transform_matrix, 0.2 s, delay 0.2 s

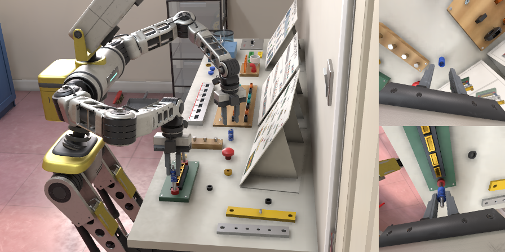R 341 -187 97, 0 -17 -98, 100 2 -1, 19. L 474 214 86, 0 0 -100, 86 52 0, 37. Base. Camera 709 -1606 986, -19 87 -45, 98 19 -5
right matrix: -0.016 1.000 -0.003 0.341 0.985 0.015 -0.175 -0.187 -0.175 -0.005 -0.985 0.097; gripper: 0.019
left matrix: -0.516 0.856 0.003 0.474 0.856 0.516 -0.001 0.214 -0.002 0.002 -1.000 0.086; gripper: 0.037
base: 0.000 0.000 0.000

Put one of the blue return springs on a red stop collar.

right matrix: -0.016 1.000 0.001 0.342 0.985 0.016 -0.169 -0.186 -0.169 -0.002 -0.986 0.068; gripper: 0.000
left matrix: -0.516 0.856 0.003 0.474 0.856 0.516 -0.001 0.215 -0.003 0.002 -1.000 0.085
